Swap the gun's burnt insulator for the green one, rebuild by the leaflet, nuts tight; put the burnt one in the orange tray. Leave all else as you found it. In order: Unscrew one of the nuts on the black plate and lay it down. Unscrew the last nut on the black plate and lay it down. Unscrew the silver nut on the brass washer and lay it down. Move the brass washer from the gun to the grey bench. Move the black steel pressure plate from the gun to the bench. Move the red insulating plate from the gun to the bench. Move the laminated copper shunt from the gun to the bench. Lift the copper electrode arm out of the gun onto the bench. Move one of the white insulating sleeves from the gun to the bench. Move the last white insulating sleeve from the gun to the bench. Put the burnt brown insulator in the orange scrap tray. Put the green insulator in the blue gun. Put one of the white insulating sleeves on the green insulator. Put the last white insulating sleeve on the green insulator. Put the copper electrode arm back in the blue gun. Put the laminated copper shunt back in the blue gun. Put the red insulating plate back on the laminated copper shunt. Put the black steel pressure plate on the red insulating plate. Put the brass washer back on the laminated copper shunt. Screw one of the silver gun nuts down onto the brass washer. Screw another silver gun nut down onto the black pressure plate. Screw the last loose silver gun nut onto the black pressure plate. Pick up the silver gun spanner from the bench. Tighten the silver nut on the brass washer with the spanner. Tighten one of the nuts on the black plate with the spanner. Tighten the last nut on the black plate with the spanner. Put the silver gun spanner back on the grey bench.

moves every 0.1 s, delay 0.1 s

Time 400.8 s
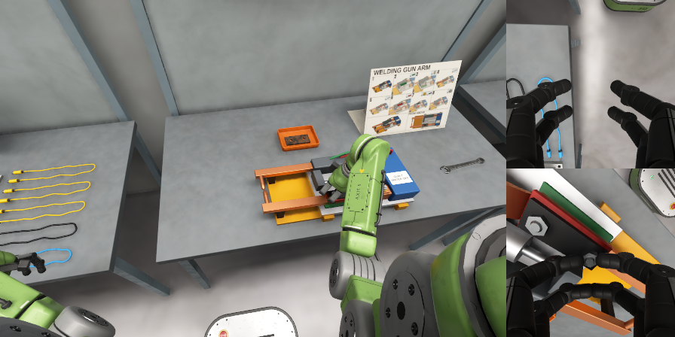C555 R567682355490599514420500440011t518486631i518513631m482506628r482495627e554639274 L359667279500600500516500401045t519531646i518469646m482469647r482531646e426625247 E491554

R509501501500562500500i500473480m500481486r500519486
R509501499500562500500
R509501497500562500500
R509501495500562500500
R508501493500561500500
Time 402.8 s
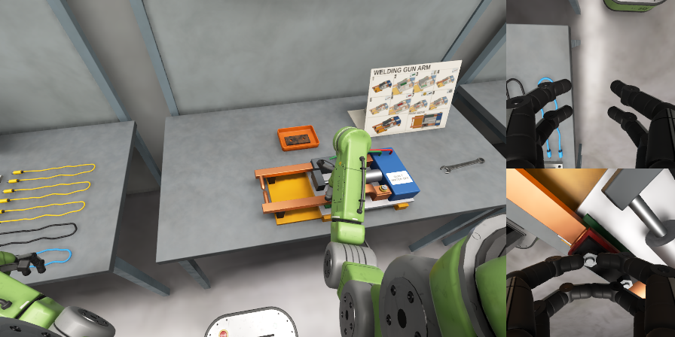C555 R574682349514598489562500578012t517486631i518514631m482506628r482495627e553639282 L359667279500600500516500401045t519531646i518469646m482469647r482531646e426625247 E491554

Rt501514491i499477485m500485490r500515490
R501501498500497500500t500505497i499491496m500494497r500506497
R501501499500494500500t500499500i500500501m500500501r500500501
R501500499500493500500i500501500m500501500r500499500
R501500499499493500500t500498500i500502500m500502499r500498499 L501499499
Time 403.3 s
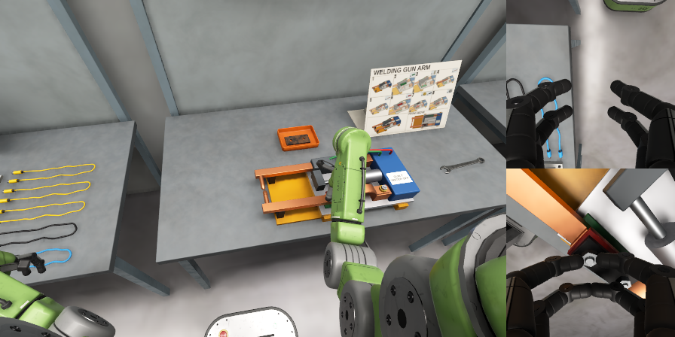C555 R574682349514598490559500581013t517485631i518514632m482507629r482494629e553639282 L359667279500600500516500401045t519531646i518469646m482469647r482531646e426625247 E491554

Rt500497500i500503500m500502499r500498499
R501500499500498500500t500494500i500506500m500507500r500493500
R500499499t501494500i500508499m500511502r500488502
Rt501497500i500505499m500510502r500489502
Ri500501499
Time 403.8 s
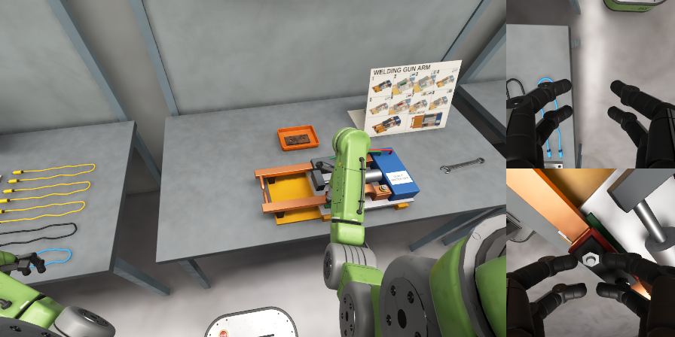C555 R574682349515598490554500584027t518479631i518521631m482516629r482485629e552639281 L359667279500600500516500401045t519531646i518469646m482469647r482531646e426625247 E491554

R501498499m500503501
R501489499r500498501
R501478500500499500500m500502500r500498501
R505470500500494501500t500494500i500506500m500507500r500493501
R509469500499487502500
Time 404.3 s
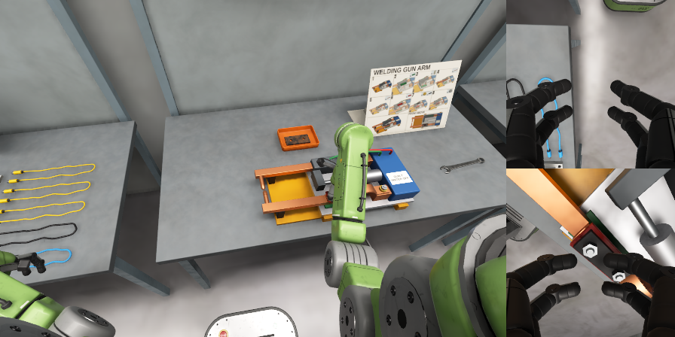C555 R574676349515598491553500585027t518478631i518521631m482521630r482479630e553638282 L359667279500600500516500401045t519531646i518469646m482469647r482531646e426625247 E491554

R513477500498474503500
R516489500498462503500i500502500
R519497500498456504500r500499500
R521498501498454504500
R521499501498454505500
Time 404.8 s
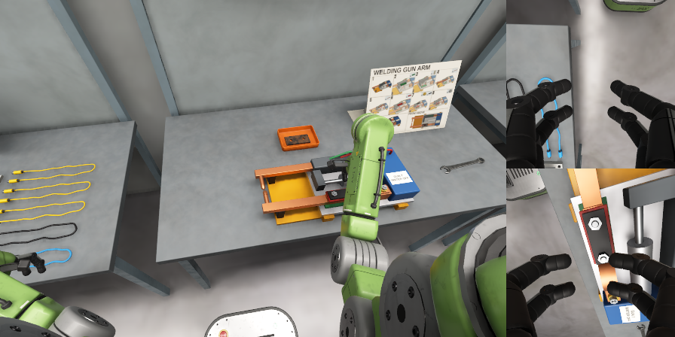C555 R583668350512599497490504599039t518473631i518527631m482527630r482474631e556632282 L359667279500600500516500401045t519531646i518469646m482469647r482531646e426625247 E491554

R521500501498454505500
R522499501499454504500
R521499501499454504500
R521500501498454504500
R521500501498454504500
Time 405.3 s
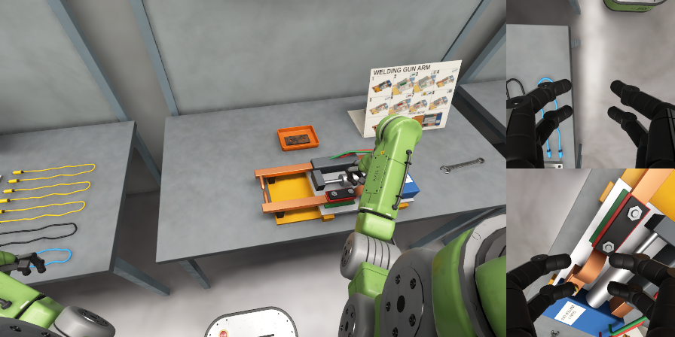C555 R593668351505600501420503560039t518473631i518527631m482527630r482473631e561628283 L359667279500600500516500401045t519531646i518469646m482469647r482531646e426625247 E491554

R522499501499455504500
R522499501499454503500
R521499501499454501500
R520499501500454500500
R520499501500455500500
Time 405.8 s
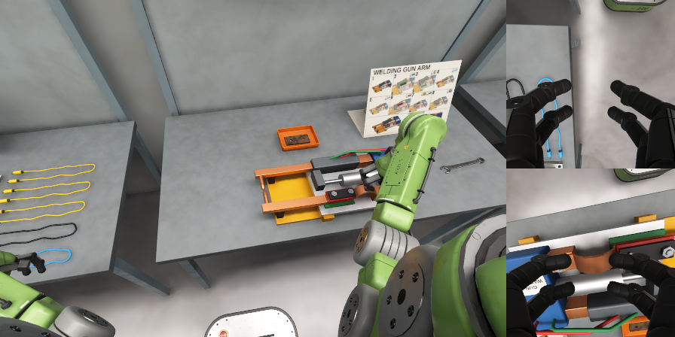C555 R603669352500600500401500484039t518473631i518527631m482527630r482473631e567622286 L359667279500600500516500401045t519531646i518469646m482469647r482531646e425625247 E491554

R521499501500454500500
R521499501501454500500
R521499501501454500500
R521499501501454499500
R520499501501454499500
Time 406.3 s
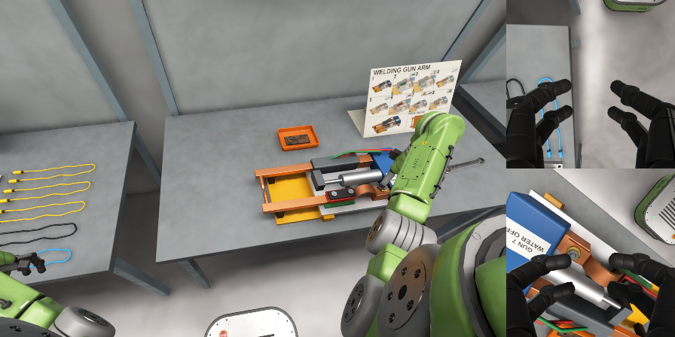C555 R614668353499600500444499417039t518473631i518527631m482527630r482473631e573617290 L359667279500600500516500401045t519531646i518469646m482469647r482531646e425625247 E491554

R520499501501454499500
R520499501500454500500
R519499501500457500500
R517499500500462499500
R511499500501476499500
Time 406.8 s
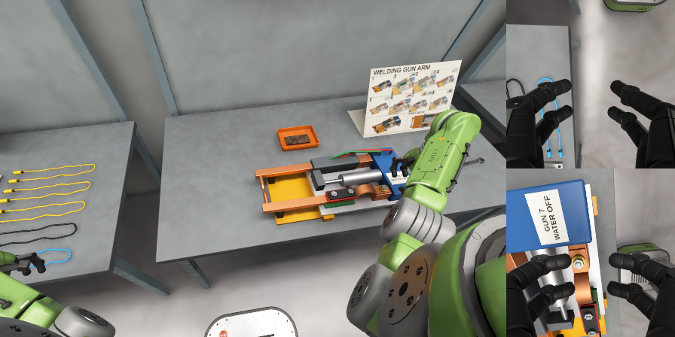C555 R624668354500600499518499402039t518473631i518527631m482527630r482473631e578611293 L359667279500600500516500401045t519531646i518469646m482469647r482531646e425625247 E491554

R504499499501490500500
hold
hold
hold
hold
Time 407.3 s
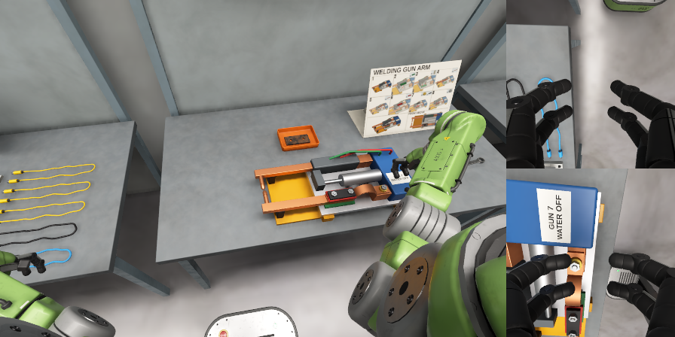C555 R625668354500600500527500404039t518473631i518527631m482527630r482473631e579611293 L359667279500600500516500401045t519531646i518469646m482469647r482531646e426625247 E491554

B500499500
B502494500
B504487500
B506480500
B507472500
R504502501 B509465500
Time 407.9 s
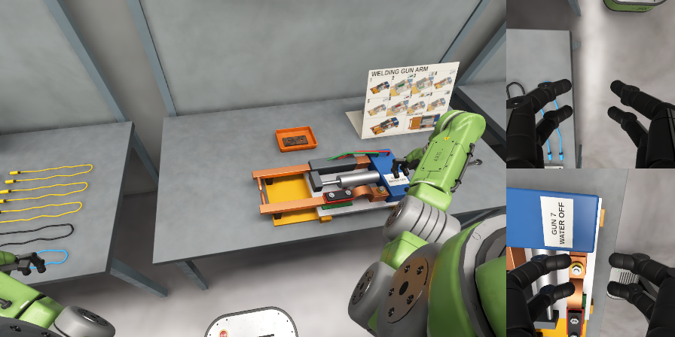C555 R626668355500600500526500404039t518473631i518527631m482527630r482473631e582611294 L359667279501600500516500401045t519531646i518469646m482469647r482531646e429625249 E491554

B511458499
B513453499
B515448499
B516443500
B517439500
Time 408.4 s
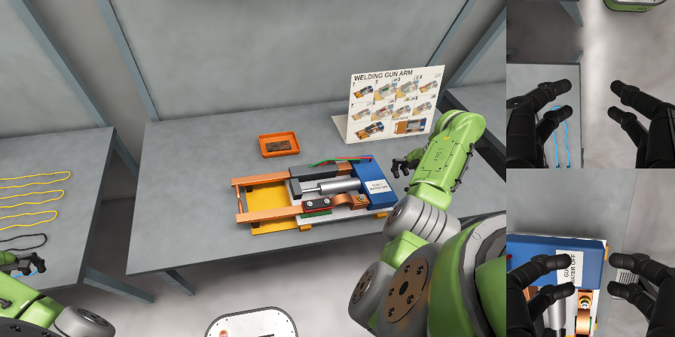C555 R625668355500600500526500404039t518473631i518527631m482527630r482473631e582611295 L359667279500600500516500401045t519531646i518469646m482469647r482531646e429625249 E491554

B517436499
B518434499
B518433499
B519431500
B519431499
